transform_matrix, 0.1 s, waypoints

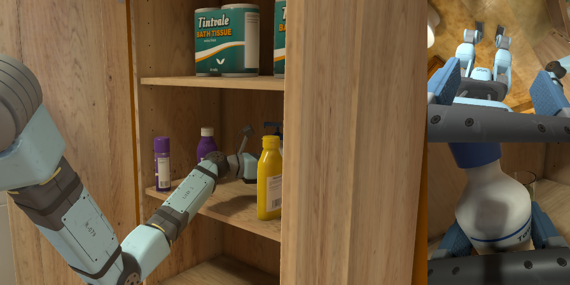R 578 -770 103, 20 -98 -5, -98 -20 0, 71. L 430 -47 310, 0 0 -100, 0 -100 0, 94. Camera -511 -592 378, 98 0 -19, -1 -100 -1
right matrix: 0.010 -0.979 0.204 0.578 -0.053 -0.204 -0.977 -0.770 0.999 -0.001 -0.054 0.103; gripper: 0.071
left matrix: 1.000 0.000 0.000 0.430 0.000 -1.000 0.000 -0.047 0.000 0.000 -1.000 0.310; gripper: 0.094

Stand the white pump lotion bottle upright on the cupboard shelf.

right matrix: 0.006 -0.978 0.209 0.577 -0.055 -0.209 -0.976 -0.770 0.998 -0.006 -0.055 0.106; gripper: 0.061
